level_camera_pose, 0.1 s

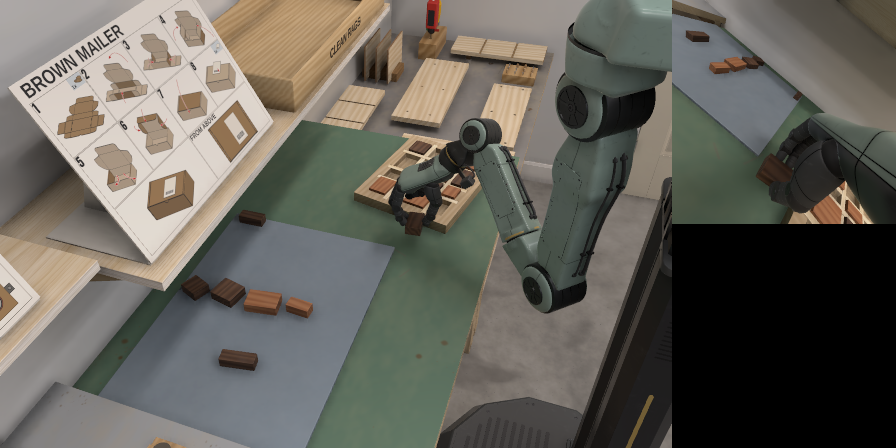R 155 976 1199, -1 100 -2, -97 -1 25, 31, tips 19 31 148, 31 81 150, 8 81 150, -14 51 67. Base. Camera 1050, -2 64 77, 100 3 0
R539744550499600498403499525031t500500500i500500500m500500500r500500500 B500500500

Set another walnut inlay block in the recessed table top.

R547744560499600500407500537017t502527491i498487496m499485495
